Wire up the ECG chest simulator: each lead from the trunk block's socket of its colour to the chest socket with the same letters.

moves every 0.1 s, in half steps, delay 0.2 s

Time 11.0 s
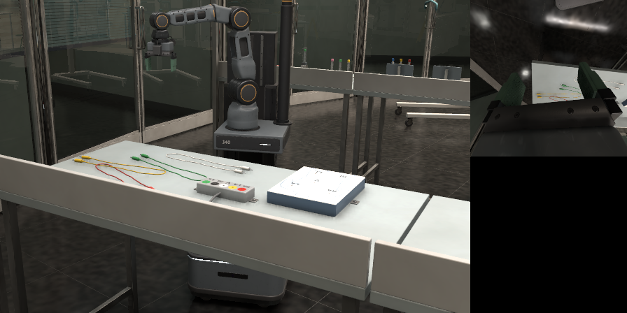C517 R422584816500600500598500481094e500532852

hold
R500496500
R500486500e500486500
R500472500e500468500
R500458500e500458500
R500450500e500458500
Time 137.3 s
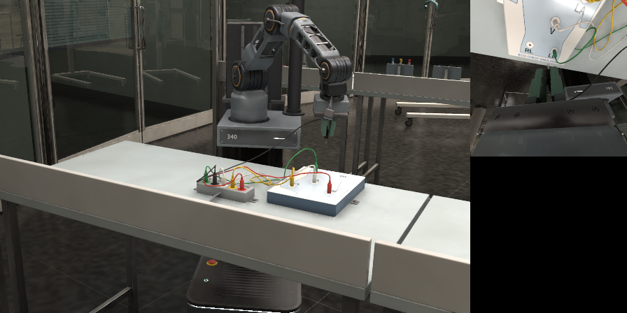C517 R574609648498595530400498500011e540532705

R524594506524500498500
R509582502513500501500
R500556500507500502500
R500530498
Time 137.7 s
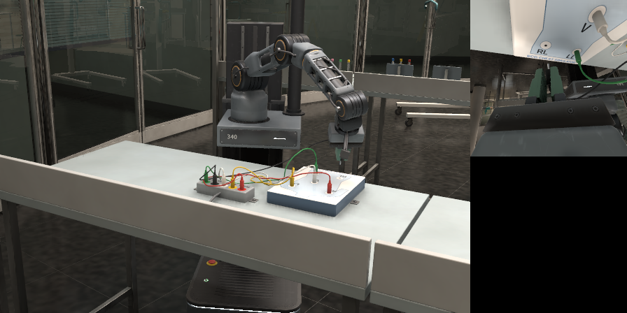C517 R582626650500588548400501499011e545548697

R500512498
R500504500
R498502500
hold
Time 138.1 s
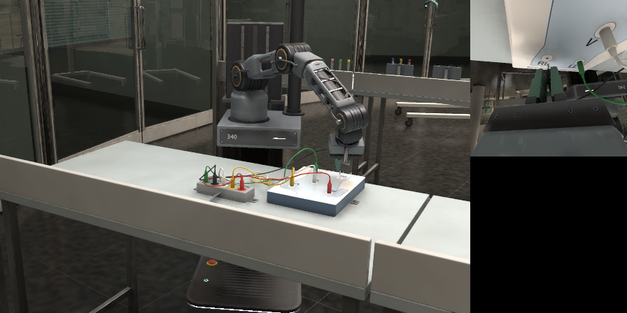C517 R582632650499587550400500499011e546555694

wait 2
R500502500
R502508500
R502510500
R500510500
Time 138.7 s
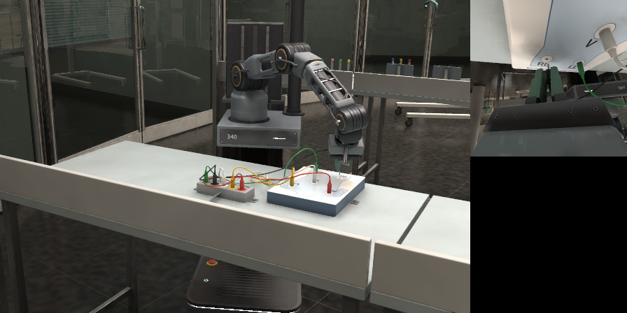C517 R581633650499587550400500499011e546555694

R500510500
R500512500
R500510500
R500506500
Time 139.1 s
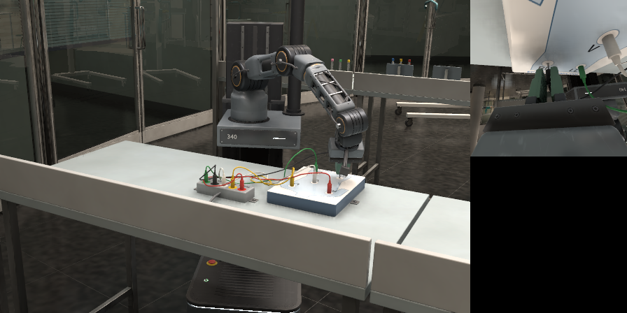C517 R582636650499587550400500499011e546557694

hold
hold
hold
R500510500
R500520500
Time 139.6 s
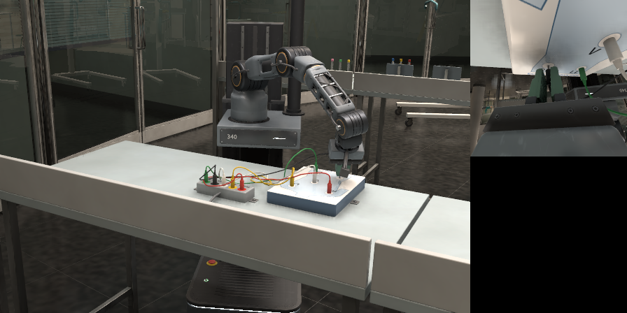C517 R582636650499587550400500499011e546558694

R500524500
R500524500
R500524500
R500526500
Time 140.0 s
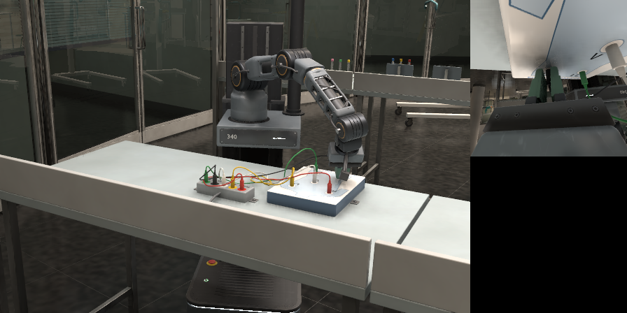C517 R582639650499586550400500499011e547560693

hold
hold
R500514500
R500504500
R500498500
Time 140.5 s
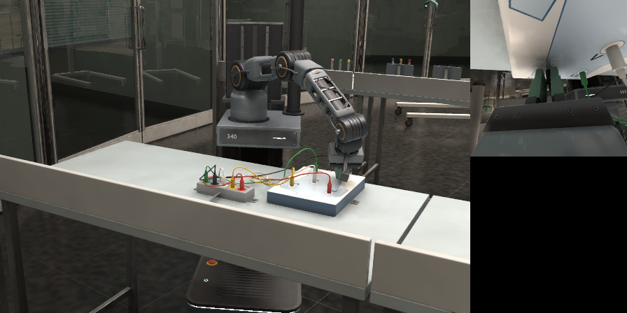C517 R582639650500586551400500499011e547561693

R500494500
hold
hold
R500500500
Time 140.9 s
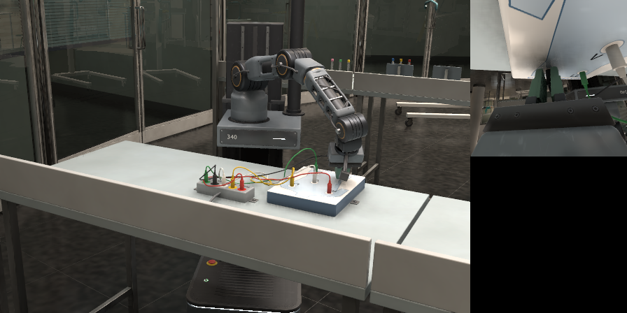C517 R582639650499587550400500499011e547559693

hold
hold
hold
R500500500500500500510
R500500500500500500508
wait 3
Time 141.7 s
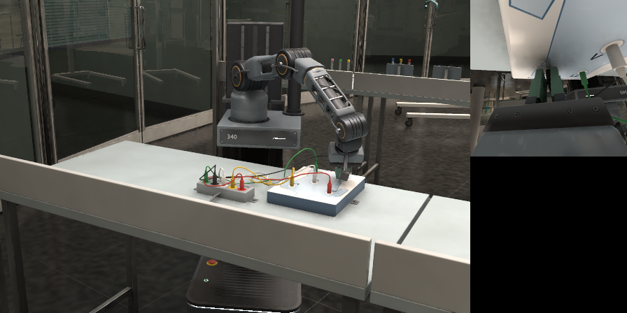C517 R582639650499587550400500499011e547559693

hold
R500494498
R499484490
R500464477
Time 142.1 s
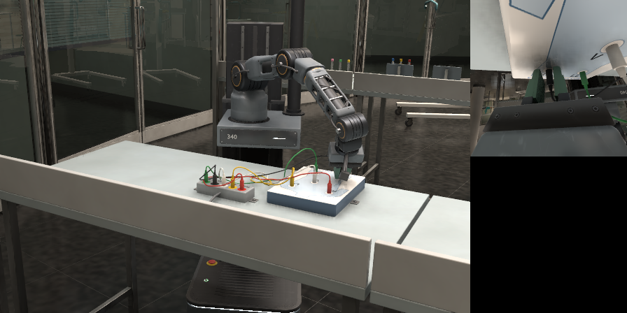C517 R582639650499587550400500499019e547559693

R500434461
R502406458
R505388472
R512386497502498500500
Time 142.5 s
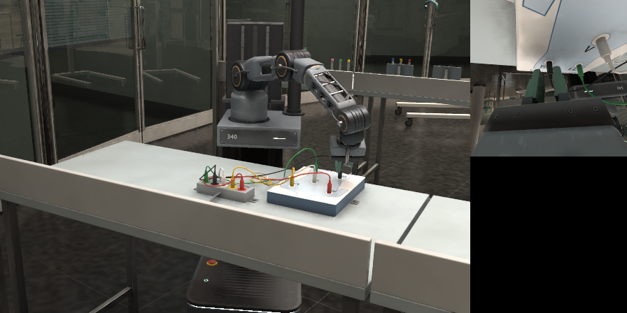C517 R582630645499587550400500499019e546562692

R520406522502494500500
R527434541500492500500
R532466552500492500500
R530486552500494500540
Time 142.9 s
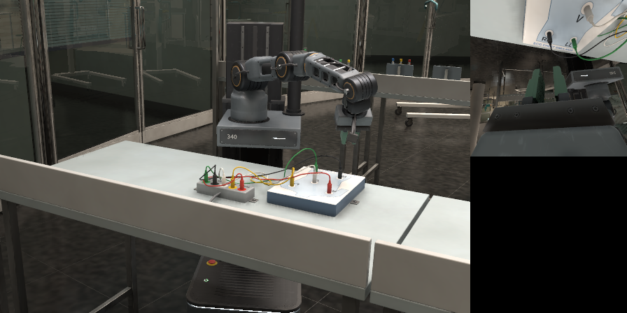C517 R585605644498587550400500496019e547555695

R525496543500494500540
R518500531500496500540
R511502518502498500540
R506502509502498500540
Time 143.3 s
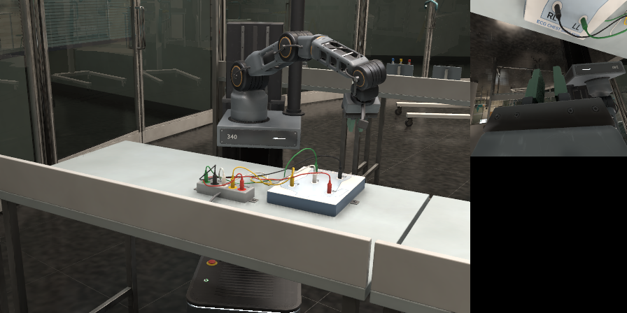C517 R591602653496587549400500492019e549546700

R500502502500500500540
R500502500500500500540
R500500500500500500540
R500500500500500500532
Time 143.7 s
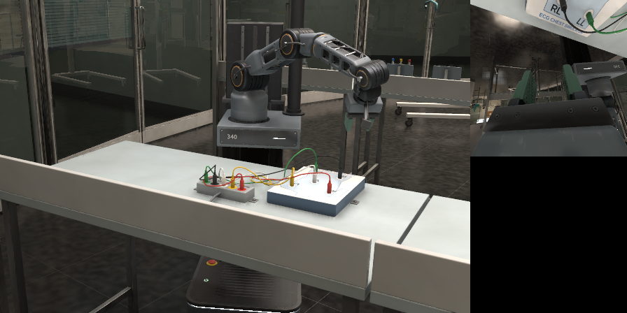C517 R593603656495587550400500490052e550544702

hold
hold
hold
hold
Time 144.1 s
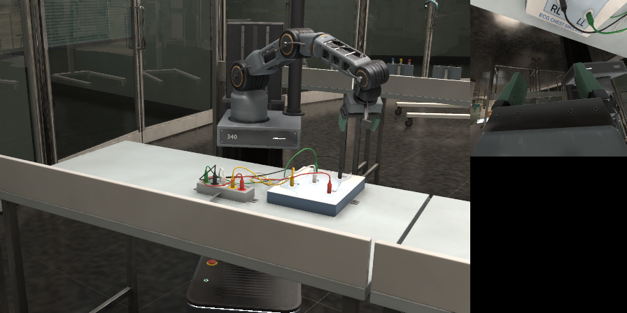C517 R593603656495587550400500490088e550544702

hold
hold
hold
hold
